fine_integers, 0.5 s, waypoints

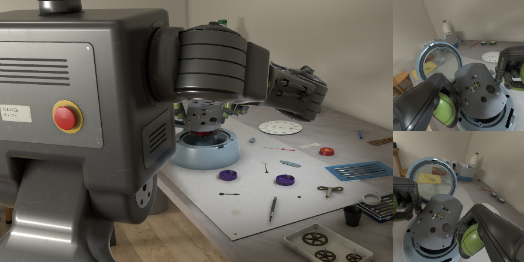R 681 -58 117, 0 39 -92, 98 20 8, 0, tips 21 44 81, 17 50 125, 6 44 74, -10 40 66, -22 39 59. L 655 53 117, 18 -34 -92, -96 -28 -8, 0, tips 21 -44 80, 17 -48 125, 6 -43 75, -10 -40 66, -22 -39 59. Base. Camera -609 -420 554, 89 31 -33, 31 -95 -4
68101,-5754,11690,-17902,-22213,-4477,0,2139,4422,8062,1694,5025,12522,583,4399,7434,-1018,3991,6645,-2236,3886,5945,65452,5297,11663,23235,-17750,5347,0,2102,-4407,8020,1718,-4786,12455,594,-4334,7455,-1012,-4002,6628,-2235,-3884,5947,0,0,0

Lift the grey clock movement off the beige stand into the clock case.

68009,-5120,9987,-17799,-22235,-4590,0,2129,4400,8119,1601,5303,12516,581,4398,7425,-1022,3989,6656,-2234,3887,5937,65444,4775,10004,23130,-17826,5440,0,2056,-4449,7978,1787,-4563,12399,583,-4308,7440,-996,-4067,6669,-2233,-3885,5939,-4,1,-2
